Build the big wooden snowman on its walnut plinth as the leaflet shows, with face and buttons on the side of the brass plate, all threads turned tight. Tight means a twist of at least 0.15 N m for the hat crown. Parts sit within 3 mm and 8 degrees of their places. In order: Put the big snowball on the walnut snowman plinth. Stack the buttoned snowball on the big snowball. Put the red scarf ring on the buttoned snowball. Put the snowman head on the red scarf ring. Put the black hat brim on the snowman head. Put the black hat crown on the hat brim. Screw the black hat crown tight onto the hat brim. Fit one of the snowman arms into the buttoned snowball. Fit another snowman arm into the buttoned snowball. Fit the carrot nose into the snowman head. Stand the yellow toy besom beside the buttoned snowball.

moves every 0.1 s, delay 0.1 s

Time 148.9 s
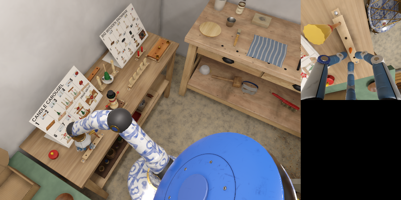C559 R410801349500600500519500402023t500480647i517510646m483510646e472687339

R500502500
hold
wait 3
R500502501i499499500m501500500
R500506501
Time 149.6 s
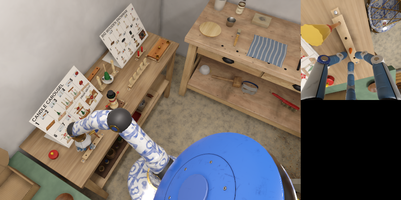C559 R410802349500600500519500402023t500480647i517510646m483510646e472687339

R499514501
R499520501
R500520501501500500500
R500517500
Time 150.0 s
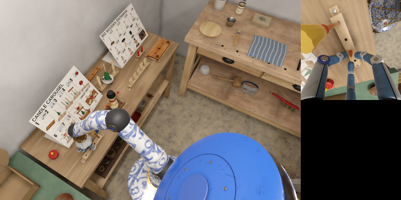C559 R409807349500600499519499402022t500480647i516509646m484510646e469690340

R500511500
R500505500
hold
hold
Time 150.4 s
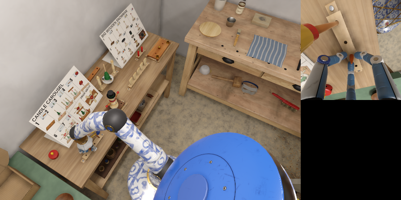C559 R409813349500600500519500402022t500480647i516509646m484510646e466692341

R500500500
hold
Rt500503500i498499500m502499500
Rt500505500i496498500m504498500
Rt500505500m504498500
Rt500505500i496498500m504497500
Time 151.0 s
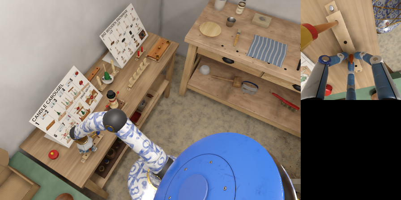C559 R409813349500600500519500402016t500484647i514508646m486508646e466692341

Rt500505500i496498500m504497500
Rt500505500i496498500m504497500
Rt500501500i500499500m501500500
Rt500504498i495496497m506497497
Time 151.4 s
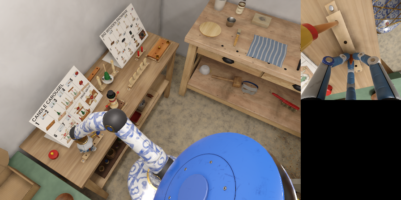C559 R409813349500600500519500402009t500489647i511507647m489506647e467692341

Rt500508495i490494493m511494493
Rt500511493i486492491m514492491
Ri487493492m513492492
Rt500510495
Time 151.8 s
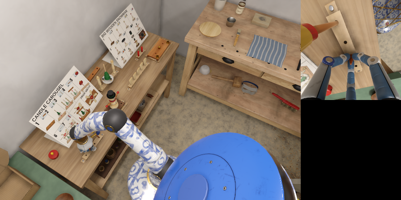C559 R409813349500600500519500402006t500490646i510506646m490506646e466692341

hold
hold
R500499500
R500496500
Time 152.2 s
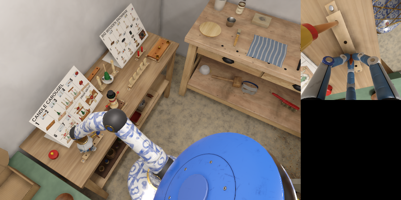C559 R409813349500600500519500402006t500489646i510506646m490506646e467692341

R500489500
R500482500
R500473500
R500466500
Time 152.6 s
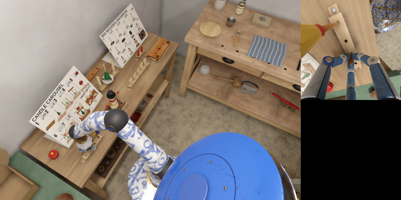C559 R409808349500600500519500402006t500489646i510506646m490506646e469690340

R501462501
R500462503501500502500
R501467510504501507500
R501473519507502514500
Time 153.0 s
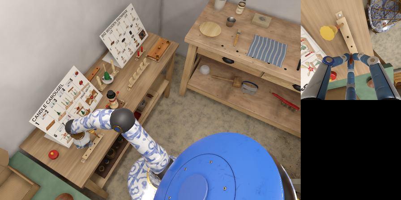C559 R409793350498600501519502402006t500489646i510506646m490506646e476683337

R501478529511502521500
R502482536514502526500
R505484538515502528500
R508486540515503529500
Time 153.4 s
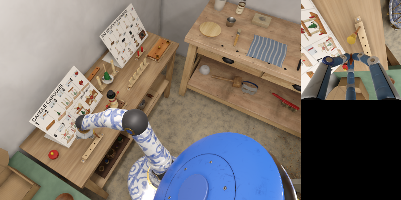C559 R409782364465592519512524404006t500489646i510506646m490505646e493674330

R518491541513503527500
R530495542510503523500
R539498546509503521500
R544501546508502520500
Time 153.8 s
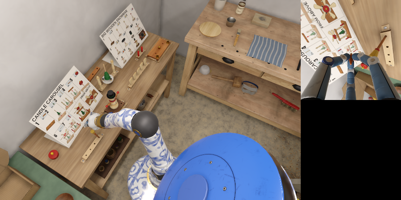C559 R417777383436569535495541409006t500489646i510506646m490505646e499672331

R545502545508502520500
R546503543507502520500
R548505538507502519500
R551507530506502518500
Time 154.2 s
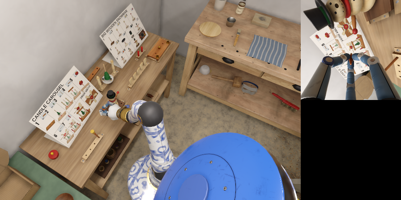C559 R436777402421544542480547414006t500489646i510506646m490505646e503678347

R555510519505502517500
R555513511505501515500
R541513509504501513500
R521512511502500510500
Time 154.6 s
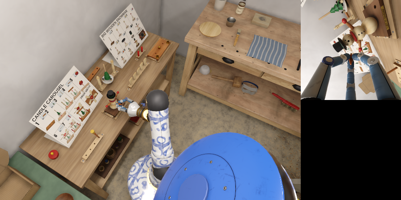C559 R455780409414523546468547418006t500489646i510506646m490505646e510686362

R496510515501500506500
R480507516i489492493m513494492e494513512
R481504511
R490502506
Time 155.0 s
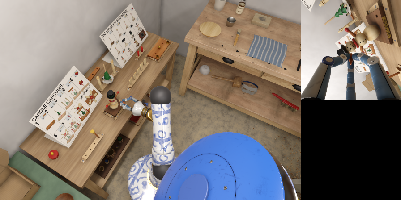C559 R456784415413513547463545418006t500489646i510506646m490505646e511695371

R495501503
R496501502
hold
hold
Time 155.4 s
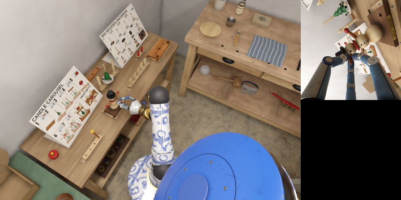C559 R453784417413514547463545419006t500489646i510506646m490506646e510696372

hold
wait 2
R499501502501499501500
R498501504501498502500
R498501505501498502500
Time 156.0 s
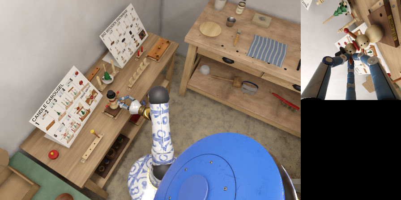C559 R452785418412512546464545418006t500489646i510506646m490506646e510697373

R498500504501498502500
R498500503
R499500502500499501500
R499500501
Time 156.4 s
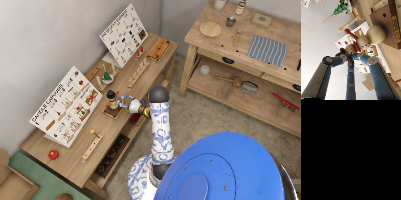C559 R452785419411510544464545418006t500489646i510506646m490506646e510699374

hold
R500500500
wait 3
R499500500
R498499500
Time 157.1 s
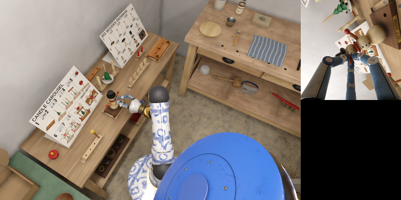C559 R452785419411510544465545418006t500489646i510506646m490506646e510699375

R498499500
R498499500i488494493
R498499500
R498499500
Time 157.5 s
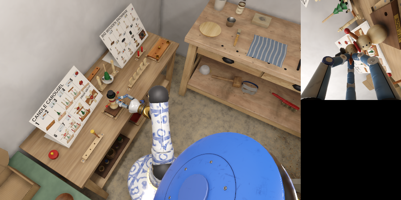C559 R451785419411510544465545418006t500490646i510506646m490506646e510699375

R498500500
R497500501
R496500501
R496500502
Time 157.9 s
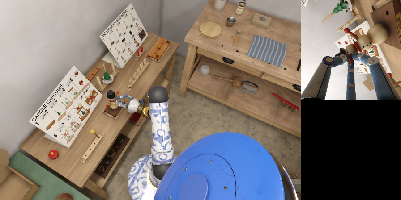C559 R449785420411510544465545418006t500490646i510506646m490506646e509699375

R497501502
R497501502
R497500502
R497500501
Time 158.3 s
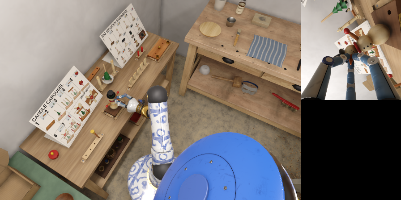C559 R448785420411510544465545418006t500490646i510506646m490506646e508699375

R498500501
R498500501
hold
hold
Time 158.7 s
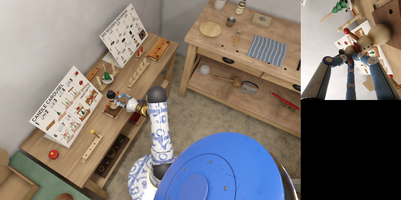C559 R447785421411510544465545418006t500490646i510506646m490506646e508699375

hold
R499500501
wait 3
Rt500505498i494496497m507496497
Rt500499500i499500500m501500500
Ri501501500m499501500
Rt500499500i501501500
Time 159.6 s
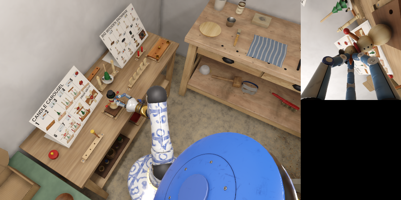C559 R447785421411510544465545418009t500488647i511507646m489506647e508700375

Rt500498499i502501499m498501499
Rt500497500i502501500
Rt500497500i503502500m497502500
Rt500497500i502501500
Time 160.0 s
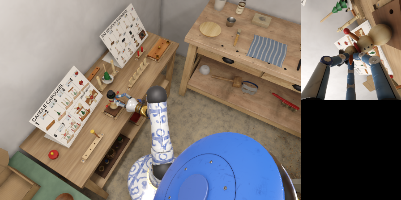C559 R447785421411510544465545418013t500486646i512508646m488507646e508700375

Rt500497500
Ri501500500
Ri501500501
Rm499500501
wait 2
R504500498t500494500i505503500m495503500
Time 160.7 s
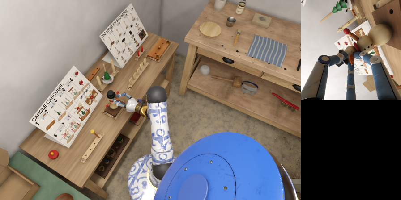C559 R447785421411510544465545418020t500482646i515509647m484509647e508700375

R510499495
R522497489
R532496483i502501500
R533495481498500501500
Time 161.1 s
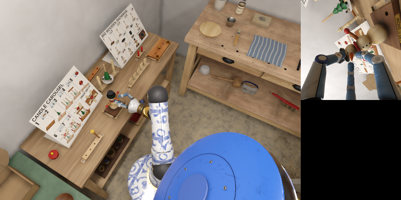C559 R454784418411510544464545418030t500477646i520512647m480512647e512698374

R525494482494500502500
R502493487485502504500
R479492492477503506500
R464491494473505505500
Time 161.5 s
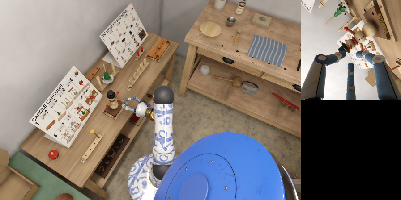C559 R461782412411512544462534414031t500476646i520512647m480512647e515694371

R460491492471506503500
R463490485470508500500
R467490479469509497500
R470490475469511495500
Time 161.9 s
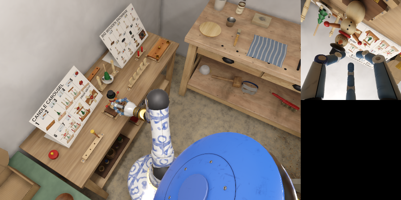C559 R445779407415528544453494412031t500476646i520512647m479512647e508684358

R471490474470512494500
R471490473471514494500
R471491474472515493500
R474492475475515492500
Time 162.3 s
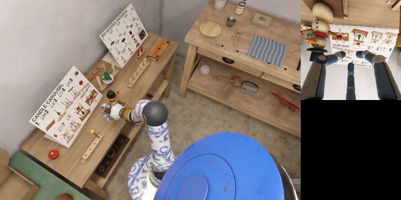C559 R433776396425553540437463432031t500476646i520512647m479512647e506673338

R478493477477515492500
R484495480481514492500
R491496486487512492500e518502515
R495496487489511493500e516504518
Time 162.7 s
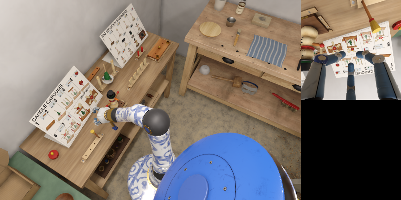C559 R424773385441574533420453462031t500476646i520512647m479512647e508670330

R495496484488509493500e510504516
R494496480486511491500e501504514
R494496475483516487500e492506514
R494499473483517486500
